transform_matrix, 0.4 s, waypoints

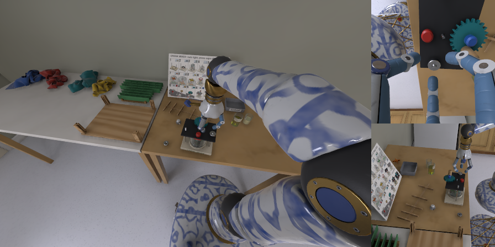R 363 102 198, 1 1 -100, 83 -55 0, 44, tips 0 -30 146, 26 15 147, -26 15 147. Base. Camera 16 159 624, 63 7 -77, 11 -99 0
matrix: 0.554 0.832 0.006 0.363 0.832 -0.554 0.010 0.102 0.011 0.000 -1.000 0.198; gripper: 0.044; thumb: 0.000 -0.030 0.146; index: 0.026 0.015 0.147; middle: -0.026 0.015 0.147
base: 0.000 0.000 0.000

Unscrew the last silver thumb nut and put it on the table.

matrix: 0.867 0.498 0.003 0.363 0.498 -0.867 0.007 0.068 0.006 -0.004 -1.000 0.180
